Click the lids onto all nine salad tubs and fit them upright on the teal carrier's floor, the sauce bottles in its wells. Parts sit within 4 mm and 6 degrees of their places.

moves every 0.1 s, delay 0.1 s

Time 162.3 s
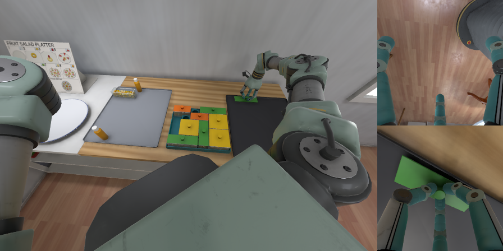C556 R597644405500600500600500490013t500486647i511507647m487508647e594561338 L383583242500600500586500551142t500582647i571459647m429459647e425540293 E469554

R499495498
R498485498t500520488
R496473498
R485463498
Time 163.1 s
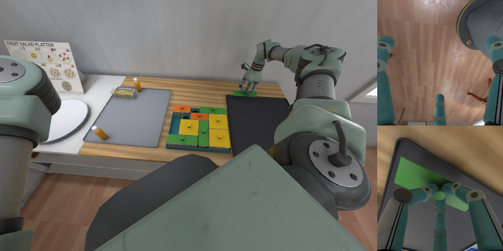C556 R589630405500600500600500490010t500487646i511506646m488507646e597553336 L383582242500600500586500551142t500582647i571459647m429459647e425540293 E469554

R443466498
R447470497
R453475497
R463482497
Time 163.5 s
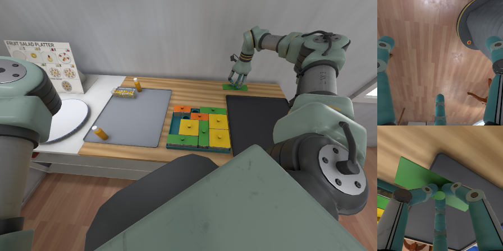C556 R569619405500600500599500489010t500487646i511506646m488507646e593547338 L383583242500600500586500551142t500582647i571459647m429459647e425540293 E469554

R473489498
R485494498499501500500
hold
hold
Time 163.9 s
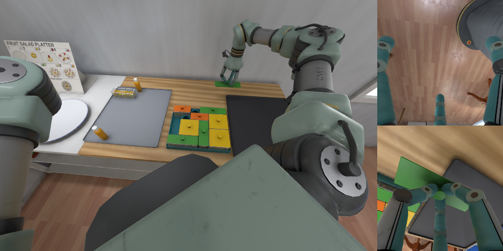C556 R559614405500600500599500489010t500487646i511506646m488507646e588544341 L383583242500600500586500551142t500582647i571459647m429459647e425540293 E469554

hold
hold
B503504500
B507510500
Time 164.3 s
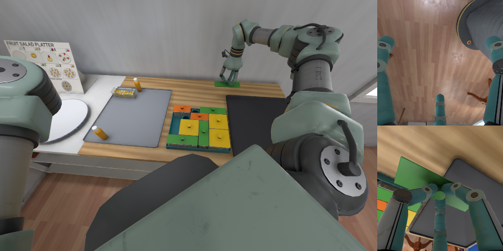C556 R558614405500600499599500488010t500487646i511506646m488507646e587544341 L383582242500600500586500551142t500582647i571459647m429459647e424540293 E469554

B512518500
R495497499 B517525500
B523532500
B527538500
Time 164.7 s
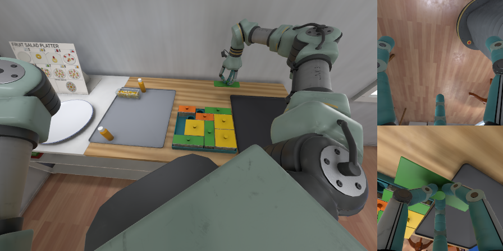C556 R557614405500600499599500489010t500487646i511506646m488507646e588544341 L382582242500600500586500551142t500582647i571459647m429459647e425540293 E469554

B530543500
Ri474487481m525484481 B534548500
B537552501
B539555501
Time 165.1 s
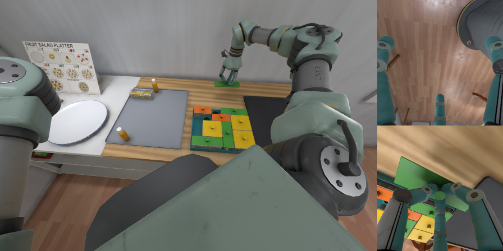C556 R558614405500600499599500488010t500487646i510506646m488507646e586544341 L382582242500600500586500551142t500582647i571459647m429459647e424540293 E469554

B540557500
B541559500
B541559500
B541558500
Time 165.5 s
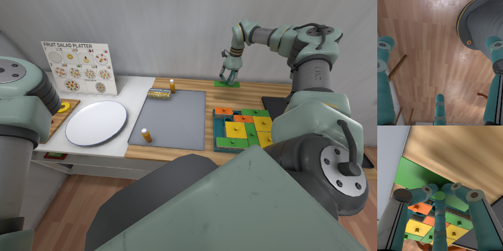C556 R558614405500600499599500488010t500487646i510506646m488507646e588544341 L383583242500600500586500551142t500582647i571459647m429459647e425540293 E469554

B540557500
B538554501
B535551501
B532546500
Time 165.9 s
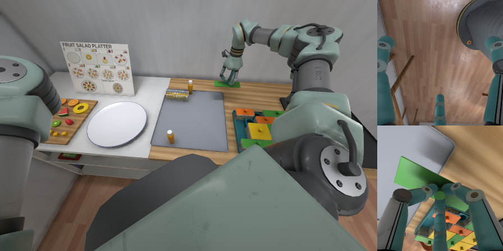C556 R559614405500600499599500488010t500487646i510506646m488507646e592544341 L383583242500600500586500551142t500582647i571459647m429459647e429540293 E469554

B529541500
B525535500
B520529500
B515522500
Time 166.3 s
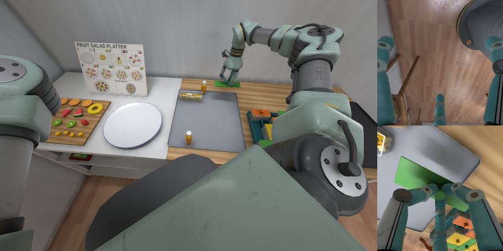C556 R559614404500600499599500488010t500487646i510506646m488507646e591544341 L383583242500600500586500551142t500582647i571459647m429459647e429540293 E469554

B510514500
B505507500
hold
hold
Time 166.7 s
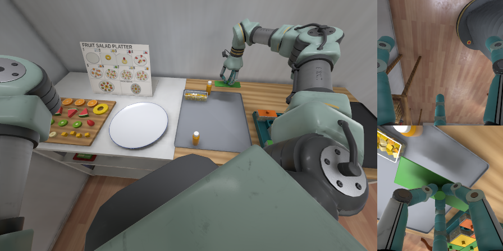C556 R559614404500600499599500488010t500487646i510506646m488507646e589544341 L383583241500600500586500551142t500582647i571459647m429459647e427540293 E469554

hold
hold
hold
hold
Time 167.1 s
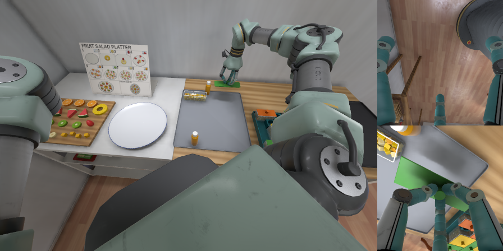C556 R558614405500600499599500488010t500487646i510506646m488507646e587544341 L383582242500600500586500551142t500582647i571459647m429459647e425540293 E469554

hold
hold
hold
hold
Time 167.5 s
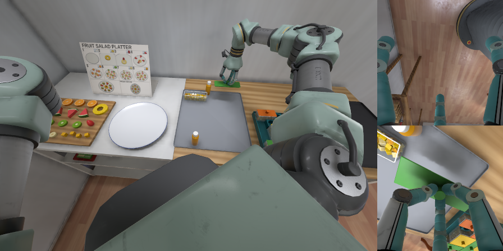C556 R558614405500600499599500488010t500487646i510506646m488507646e588544341 L383583242500600500586500551142t500582647i571459647m429459647e425540293 E469554

hold
hold
R489497498
R477496499
